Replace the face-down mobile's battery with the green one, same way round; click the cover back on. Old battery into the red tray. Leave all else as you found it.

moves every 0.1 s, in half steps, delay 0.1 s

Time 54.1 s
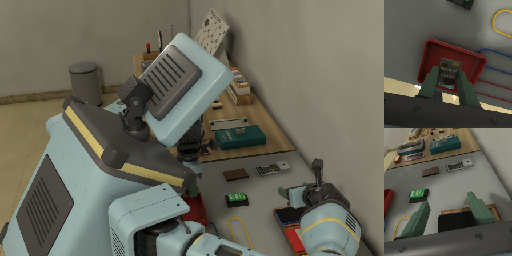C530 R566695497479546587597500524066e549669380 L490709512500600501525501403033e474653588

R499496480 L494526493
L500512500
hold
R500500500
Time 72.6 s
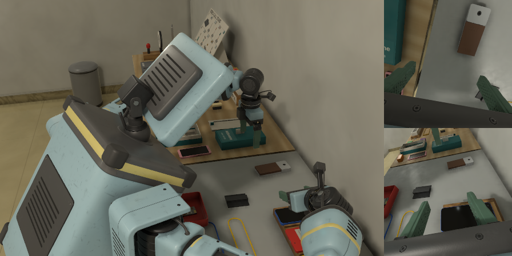C530 R565695493479546586597500524066e546669376 L544697572500600500526500403109e470653592

done
